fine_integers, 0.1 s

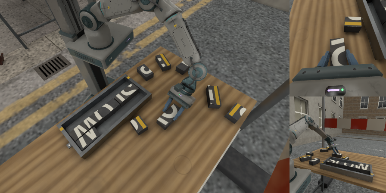R 646 -251 51, -18 -62 -76, -96 29 0, 53. Base. Camera 715 -597 698, -28 48 -83, 88 48 -2
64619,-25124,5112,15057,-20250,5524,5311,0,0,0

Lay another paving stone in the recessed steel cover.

64618,-25161,5844,15088,-20220,5512,4103,-4,-1,-1
